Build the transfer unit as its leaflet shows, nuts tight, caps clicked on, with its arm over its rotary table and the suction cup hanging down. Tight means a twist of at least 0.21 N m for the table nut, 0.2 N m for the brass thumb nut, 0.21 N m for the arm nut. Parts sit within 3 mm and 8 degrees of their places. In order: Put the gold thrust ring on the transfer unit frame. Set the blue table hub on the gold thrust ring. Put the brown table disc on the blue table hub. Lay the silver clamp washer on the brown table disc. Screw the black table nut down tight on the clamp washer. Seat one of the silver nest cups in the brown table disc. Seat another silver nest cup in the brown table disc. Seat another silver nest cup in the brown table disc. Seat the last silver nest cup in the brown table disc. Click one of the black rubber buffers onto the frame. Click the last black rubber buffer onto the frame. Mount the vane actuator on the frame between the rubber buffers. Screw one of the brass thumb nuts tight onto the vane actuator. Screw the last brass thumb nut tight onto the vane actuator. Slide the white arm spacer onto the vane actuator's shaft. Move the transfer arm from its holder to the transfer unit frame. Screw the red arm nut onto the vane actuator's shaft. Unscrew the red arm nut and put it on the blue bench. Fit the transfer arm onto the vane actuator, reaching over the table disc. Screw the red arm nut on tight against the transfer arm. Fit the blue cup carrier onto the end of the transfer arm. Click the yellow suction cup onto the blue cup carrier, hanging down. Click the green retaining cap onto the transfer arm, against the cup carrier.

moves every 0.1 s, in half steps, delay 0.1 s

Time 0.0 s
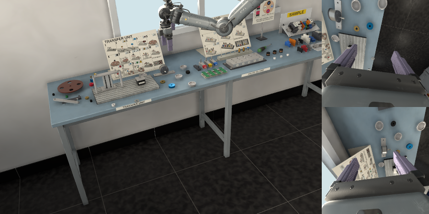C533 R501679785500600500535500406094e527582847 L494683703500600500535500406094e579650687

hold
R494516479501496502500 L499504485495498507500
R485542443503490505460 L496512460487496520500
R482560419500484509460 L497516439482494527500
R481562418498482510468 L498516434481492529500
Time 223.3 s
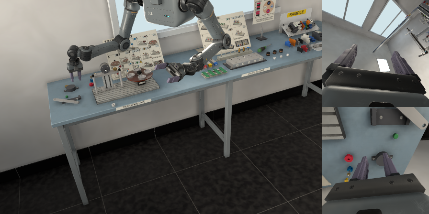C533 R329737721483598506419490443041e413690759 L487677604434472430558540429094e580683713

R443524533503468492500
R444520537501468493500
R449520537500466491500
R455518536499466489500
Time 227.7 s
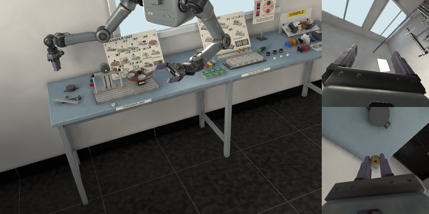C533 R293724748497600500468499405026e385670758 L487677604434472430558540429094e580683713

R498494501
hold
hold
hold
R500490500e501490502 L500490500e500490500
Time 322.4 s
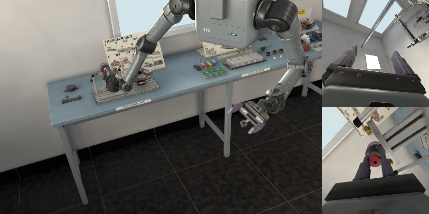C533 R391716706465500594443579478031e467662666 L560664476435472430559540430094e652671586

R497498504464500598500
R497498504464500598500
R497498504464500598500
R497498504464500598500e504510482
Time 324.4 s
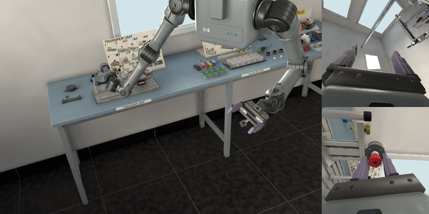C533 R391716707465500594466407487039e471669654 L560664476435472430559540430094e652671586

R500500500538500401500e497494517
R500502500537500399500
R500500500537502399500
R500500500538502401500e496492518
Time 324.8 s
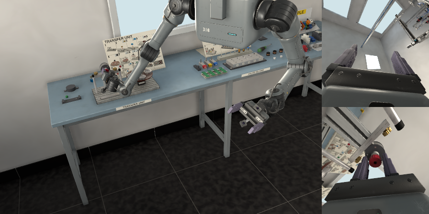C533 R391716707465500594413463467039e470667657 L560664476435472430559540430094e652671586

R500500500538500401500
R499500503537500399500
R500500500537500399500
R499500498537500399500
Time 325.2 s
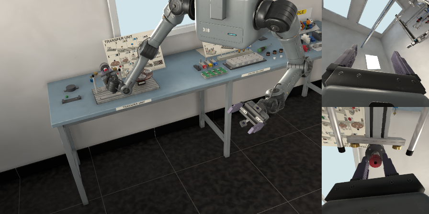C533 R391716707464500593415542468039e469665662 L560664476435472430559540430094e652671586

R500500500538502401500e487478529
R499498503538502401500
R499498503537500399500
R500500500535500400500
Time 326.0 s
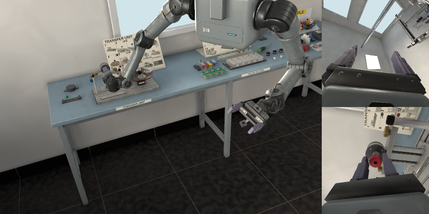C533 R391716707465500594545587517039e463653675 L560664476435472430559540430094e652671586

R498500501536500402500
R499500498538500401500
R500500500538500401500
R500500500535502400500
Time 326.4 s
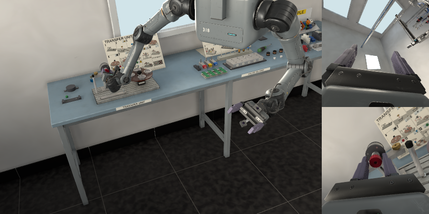C533 R391716707465499593590525535039e462648679 L560664476435472430559540430094e652671586

R500500500535502400500
R500500500536500402500
R500500500536500402500
R500500500537500399500
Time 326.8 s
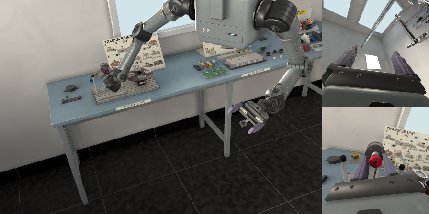C533 R391716707465500594579447530039e461646681 L560664476435472430559540430094e652671586

R500502500537500399500
R500502500536500402500
R500500500536500402500
R500500500538502401500
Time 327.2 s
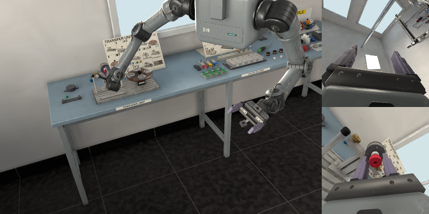C533 R391716707464500593518402507039e461646681 L560664476435472430559540430094e652671586

R500500500538502401500
R499500498537500399500
R500500500537500399500e494502487
R500500500534502407500
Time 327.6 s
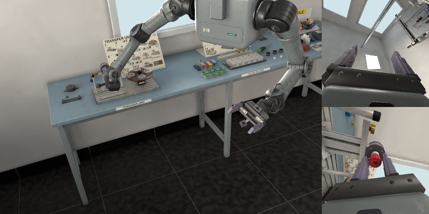C533 R390716707464500593445419479039e459647677 L560664476435472430559540430094e652671586

R500500500521502443500
hold
hold
R501500502500500500461
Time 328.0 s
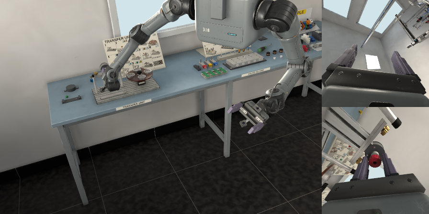C533 R390716707465500594427438473039e459647676 L560664476435472430559540430094e652671586

hold
R500500500
hold
hold
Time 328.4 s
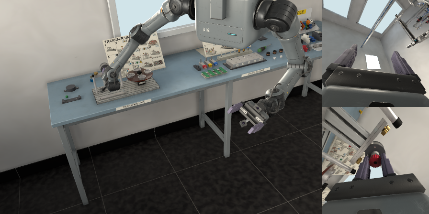C533 R391716707465500594426438472031e459647676 L560664476435472430559540430094e652671586

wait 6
R497500499
hold
hold
R498500501484500544500
R498500501467500586500
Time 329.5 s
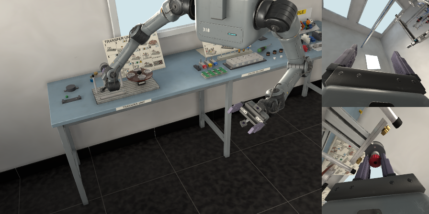C533 R391716707465500594429435473031e459647676 L560664476435472430559540430094e652671586

R498500501463500601500
R497500499463500601500
R497500499463498601500
R497500499463498601500
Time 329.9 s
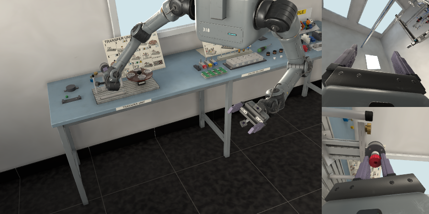C533 R391716707465500594494400498031e461646680 L560664477435472430559540430094e652671586

R497498499463500601500
R497498499464500603500
R497498499464500603500
R497498499463500601500
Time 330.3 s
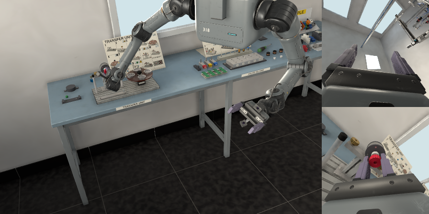C533 R391716707465500594565428524031e461646681 L560664476435472430559540430094e652671586

R497498499463500601500
R497498499463500601500
R497498499463500601500
R497498499463500601500e502518481
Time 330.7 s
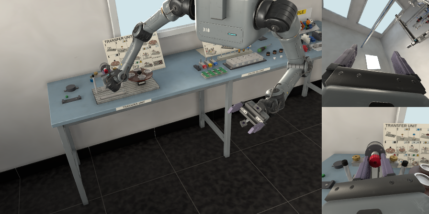C533 R391716707465501594594501535031e462647680 L560664476435472430559540430094e652671586

R498498501463500601500
R498498501463502601500
R498498501465502600500
R497498499465500600500
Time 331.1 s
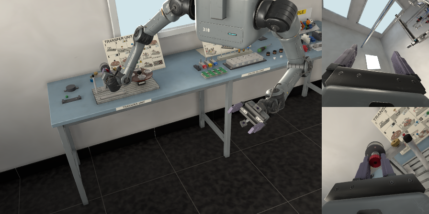C533 R391716707465500594563574524031e463652676 L560664476435472430559540430094e652671586

R497498499462500599500
R498498501462500599500
R498498501463500601500
R498498501463500601500
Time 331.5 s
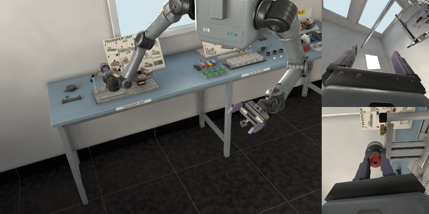C533 R390716707465500594493600497031e465658670 L560664476435472430559540430094e652671586

R497498499464500598500
R497498499464500598500
R498498501463500601500
R498498501463500601500
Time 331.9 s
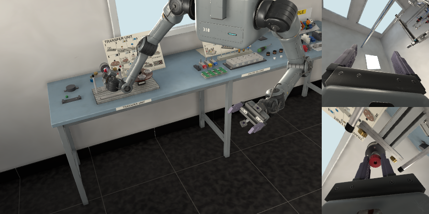C533 R390716707465500594427563472031e469664663 L560664476435472430559540430094e652671586

R498500501465500600500e505514475
R497500499463500601500
R497500499462500599500
R498500501462500599500
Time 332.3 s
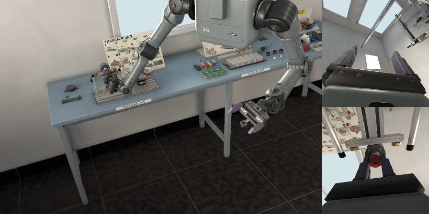C533 R390716707465500594407486465031e470667658 L560664476435472430559540430094e652671586

R498500501462500599500
R497500499462500599500
R497500499462500599500
R497500499466500593510e499502489
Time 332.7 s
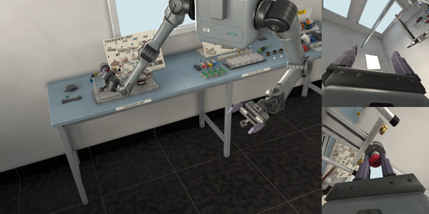C533 R390716707465500594446419480031e471669654 L560664476435472430559540430094e652671586

R497500499478500558508
R497500499493500521500
hold
hold
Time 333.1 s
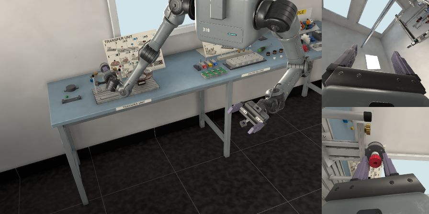C533 R390716707465500594479403492039e470669652 L560664476435472430559540430094e652671586

R503500501
hold
hold
hold
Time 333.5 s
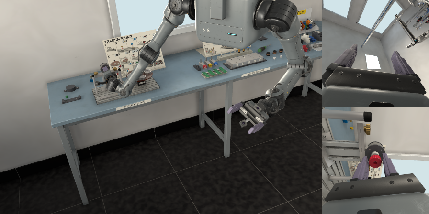C533 R390716707465500594478403491039e470669653 L560664476435472430559540430094e652671586

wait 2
R500500500514500457500
R500500500531500415500
R500500500538500401500
R500500500537500399500
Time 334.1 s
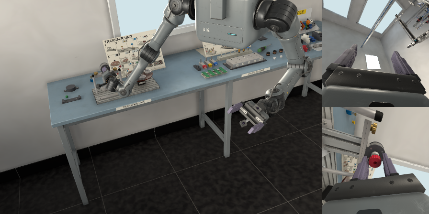C533 R390716707465500594442422478039e470668655 L560664476435472430559540430094e652671586

R500500500537500399500e497492521
R499500503538500401500
R498500501537502399500
R499500498537502399500e494488523
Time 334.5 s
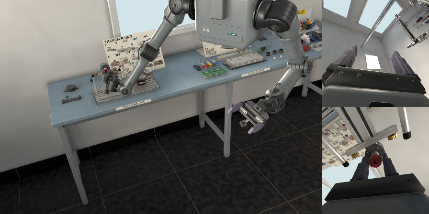C533 R390716708465500594407492465039e470667658 L560664477435472430559540430094e652671586

R499500498537500399500
R501498502537500399500
R501500502538500401500
R498500501538500401500e488476530
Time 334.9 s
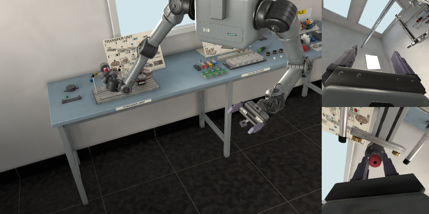C533 R390716707465500594431567474039e468664664 L560664476435472430559540430094e652671586

R500500500537500399500
R499498503537500399500
R500500500538502401500
R500500500538502401500
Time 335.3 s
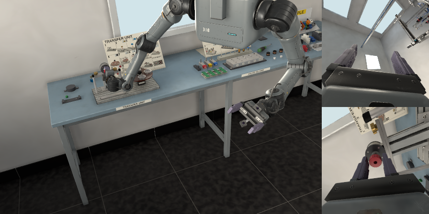C533 R390716708465500594499600500039e465657671 L560664476435472430559540430094e652671586

R500500500535500400500
R498500501535500400500
R498500501538500401500
R500500500538500401500
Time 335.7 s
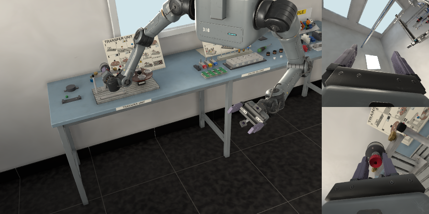C533 R390716707465500594567569526039e462651677 L560664477435472430559540430094e652671586

R500500500535502400500
R500500500536502402500
R500500500538500401500
R500500500537500399500
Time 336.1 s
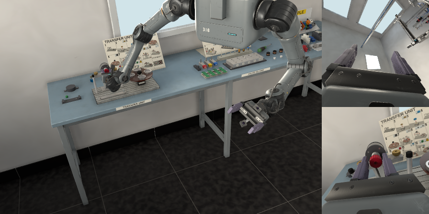C533 R390716707465499594594495535039e462647680 L560664476435472430559540430094e652671586

R500500500535502400500
R500500500536500402500
R500500500538500401500
R500500500537500399500
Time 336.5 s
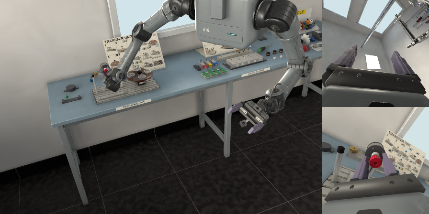C533 R390716707464500593561424523039e461646681 L560664476435472430559540430094e652671586

R500500500535502400500
R500500500536502402500
R500500500538500401500
R499500498537500399500e495502489
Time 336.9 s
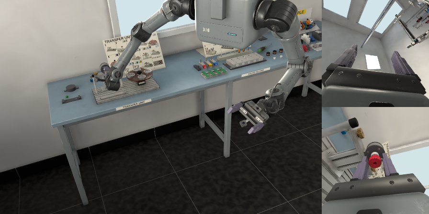C533 R390716707465500594489401496039e460646679 L560664476435472430559540430094e652671586

R500500500537502399500
R500502500534500407500
R500502500521500443500
hold
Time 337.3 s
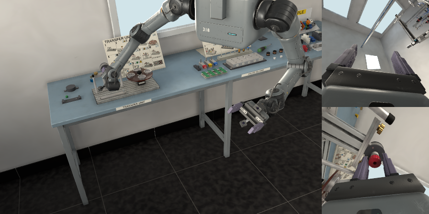C533 R390716707464500593429435473039e458647676 L560664476435472430559540430094e652671586

hold
R500500500498500501461
hold
hold
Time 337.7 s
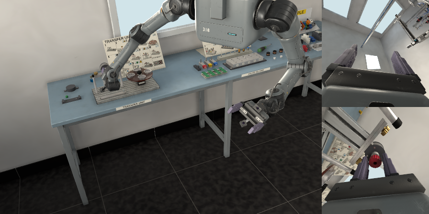C533 R390716707465500594427438473039e458647676 L560664476435472430559540430094e652671586

hold
hold
hold
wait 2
R499498498486500543500
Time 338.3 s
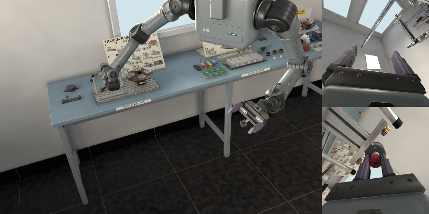C533 R390716707465501594427438473030e459647676 L560664476435472430559540430094e652671586

R499498498469500587500
R500498500465500600500
R500498500465500600500
R500498500463500601500
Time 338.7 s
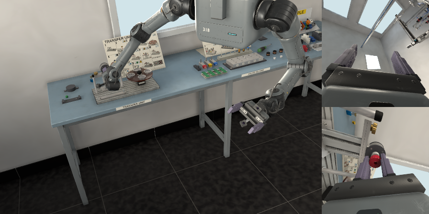C533 R390716708465500594476403491030e460646679 L560664476435472430559540430094e652671586

R499498498463500601500
R499498498465500600500
R499500498465500600500
R499500498465500600500
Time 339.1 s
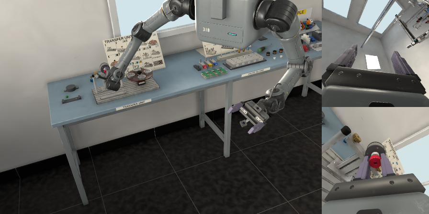C533 R390716708465500594550415519030e461646681 L560664477435472430559540430094e652671586

R499500498463500601500
R499500498463500601500
R499500498462500599500
R499500498462500599500
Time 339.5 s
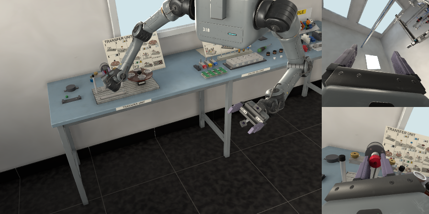C533 R390716708464500593592481535030e462647681 L560664477435472430559540430094e652671586

R499500498462500599500e503520483
R497500499462500599500
R497500499462500599500
R497500499463500601500
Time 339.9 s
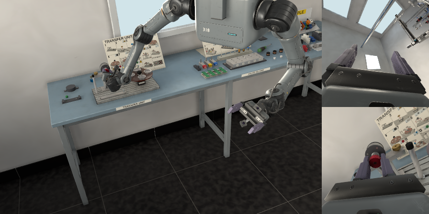C533 R390716708465500594576559529030e463651677 L560664476435472430559540430094e652671586

R497500499463500601500
R497500499462500599500
R497500499464500598500
R497498499463500601500
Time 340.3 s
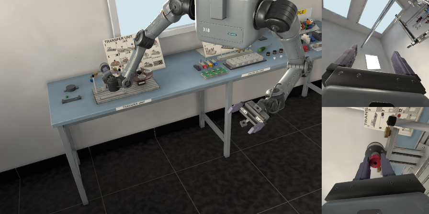C533 R390716708465500594512599504030e465657671 L560664476435472430559540430094e652671586

R497498499463500601500
R497498499465500600500
R497498499465500600500
R497498499463500601500
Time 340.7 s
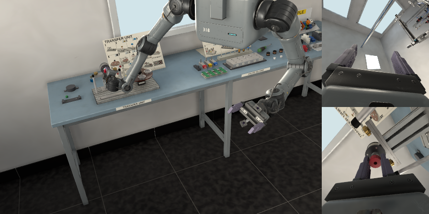C533 R390716708465500594441577477030e468664664 L560664476435472430559540430094e652671586

R497498499463500601500
R499498498464500598500
R499498498464500598500e503510479
R499498498463500601500
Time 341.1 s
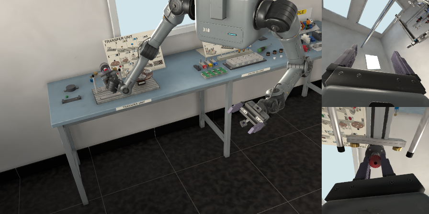C533 R390716708465500594407507465030e470667659 L560664476435472430559540430094e652671586

R499498498463500601500
R499498498463500601500
R499498498463500601500e500504482
R499498498463500601500
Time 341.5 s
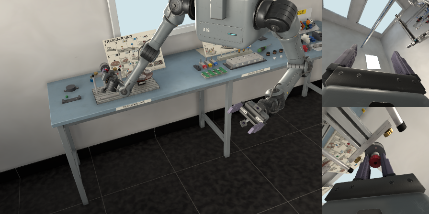C533 R390716708465500593432432474030e471668655 L560664476435472430559540430094e652671586

R499498498466500593510
R499498498479502557509
hold
R499498498501500502500
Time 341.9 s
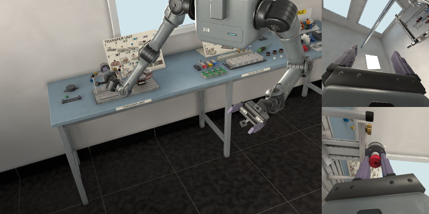C533 R390716708465500594478403492031e470669652 L560664476435472430559540430094e652671586

hold
R503502501
R501502502500500500500
hold
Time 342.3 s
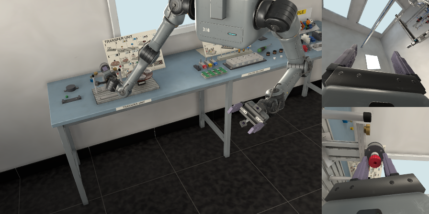C533 R390716708465500594478403491039e470669652 L560664476435472430559540430094e652671586

R500500500
hold
hold
R500500500516500456500
R500500500531500415500e499496516
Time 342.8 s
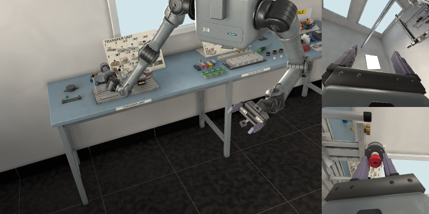C533 R390716708465500594466407487039e470669653 L560664476435472430559540430094e652671586

R498500501538500401500
R498500501538500401500
R500500500537502399500e497494521
R501500502537502399500
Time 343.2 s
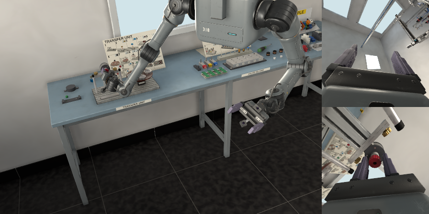C533 R390716707465500594413462467039e470668656 L560664476435472430559540430094e652671586

R501498502537500399500
R500498500537500399500
R499500498537500399500e493486521
R498500501538500401500
